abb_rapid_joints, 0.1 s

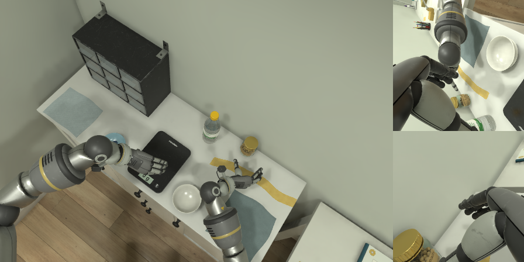R joints 22 39 -1 111 -26 -92 145, 576 -516 903, 76 -45 -46, -50 -86 0, 81, tips 13 -10 103, 18 89 104, 3 90 105, -11 90 102, -24 88 86. L joints 106 12 -75 87 103 -63 -79, 598 -165 1052, 44 -36 -82, 73 68 10, 81, tips 13 10 103, 18 -89 104, 3 -90 105, -11 -90 102, -24 -88 86. Torso joints 189. Camera 284 -221 1991, 39 -11 -92, -16 -99 5
T_ROB_R: MoveAbsJ [21.8,39.4,-0.8,110.8,-26.2,-91.7,145.0], vmax, fine, tool0;
T_ROB_R: g_MoveTo 80.6;
T_ROB_R: Set_thumb [12.5,-10.4,103.3];
T_ROB_R: Set_index [17.7,89.0,104.3];
T_ROB_R: Set_middle [3.3,89.6,105.3];
T_ROB_R: Set_ring [-10.5,89.9,102.2];
T_ROB_R: Set_little [-23.7,87.9,85.7];
T_ROB_L: MoveAbsJ [105.8,11.7,-75.1,86.6,102.6,-63.0,-79.0], vmax, fine, tool0;
T_ROB_L: g_MoveTo 80.6;
T_ROB_L: Set_thumb [12.6,10.3,103.3];
T_ROB_L: Set_index [17.7,-89.0,104.3];
T_ROB_L: Set_middle [3.3,-89.5,105.2];
T_ROB_L: Set_ring [-10.5,-90.1,102.1];
T_ROB_L: Set_little [-23.6,-87.9,85.7];
Set_torso [188.8];

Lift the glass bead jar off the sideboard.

T_ROB_R: MoveAbsJ [23.2,38.7,-1.8,108.5,-27.5,-90.8,145.7], vmax, fine, tool0;
T_ROB_R: Set_thumb [12.5,-9.4,103.3];
T_ROB_R: Set_index [17.8,89.0,104.3];
T_ROB_R: Set_ring [-10.5,87.9,102.2];
T_ROB_R: Set_little [-23.7,85.9,86.8];
T_ROB_L: MoveAbsJ [105.8,11.7,-75.1,86.5,102.6,-63.0,-79.0], vmax, fine, tool0;
